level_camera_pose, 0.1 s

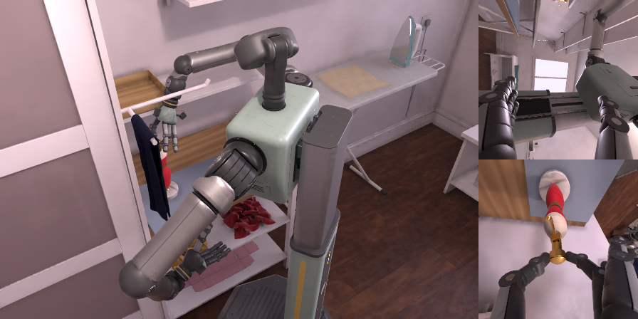R -340 976 1311, -36 85 -37, 71 0 -70, 21, tips 0 -21 145, 23 87 141, 0 17 146, -23 79 145. L -102 1139 953, 69 -30 66, -28 -95 -15, 126, tips 0 76 145, 23 -74 147, 0 -74 147, -23 -74 147. Base. Camera 2004, -1 63 77, 100 2 0
R415744578464585463571500430021t500500500i500500500m500500500r500500500 L475785488569470566472405485126t500500500i500500500m500500500r500500500 B500500500

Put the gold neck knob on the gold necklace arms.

R415744578467588466571500430006t500513495i500502499m500483494
